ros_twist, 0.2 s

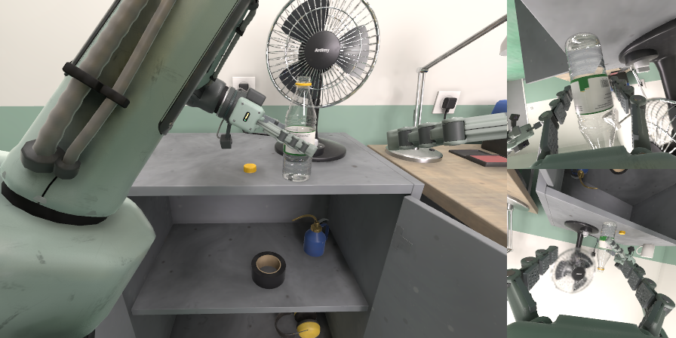R 506 105 1045, 44 81 -38, -88 48 0, 116. L 552 323 982, 65 -59 -47, 67 74 0, 73. Head 44 23. Camera 135 64 1125, 66 64 -39, 69 -72 0

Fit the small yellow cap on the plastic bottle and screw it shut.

right_twist: {linear: {x: 0.000, y: 0.000, z: 0.000}, angular: {x: 0.00, y: 0.00, z: 0.00}}
right_gripper: {position: 0.116}
left_twist: {linear: {x: 0.000, y: 0.000, z: 0.000}, angular: {x: 0.00, y: 0.00, z: 0.00}}
left_gripper: {position: 0.094}
head: {pan: 0.00, tilt: 0.00}
